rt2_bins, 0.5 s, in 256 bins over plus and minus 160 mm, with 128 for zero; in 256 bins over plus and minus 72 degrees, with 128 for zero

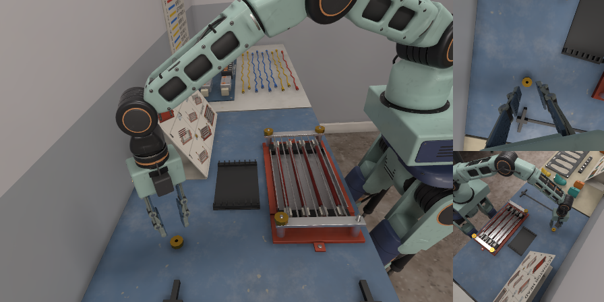R 624 245 83, -1 0 -100, -87 -50 1, 40. Base. Camera 446 658 564, 8 -81 -57, -100 -4 -8

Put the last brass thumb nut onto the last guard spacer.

0 129 129 111 128 128 128 180 128 128 128
